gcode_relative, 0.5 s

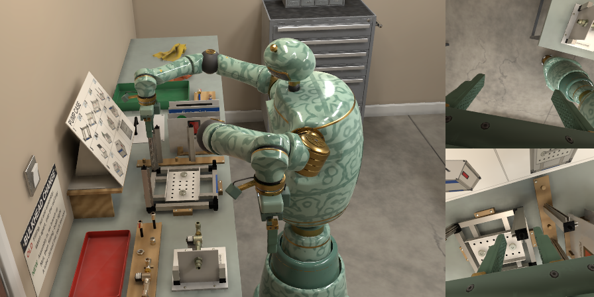R 578 -243 207, 1 0 -100, -4 -100 0, 46. L 229 579 386, 0 0 -100, 0 -100 0, 110. Base. Camera 361 1513 1187, -3 -85 -52, -100 5 -3

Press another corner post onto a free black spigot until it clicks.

T1 G91 G1 X-3.1 Y-77.9 Z13.4 A-0.2 B0.0 C1.3 S45.6
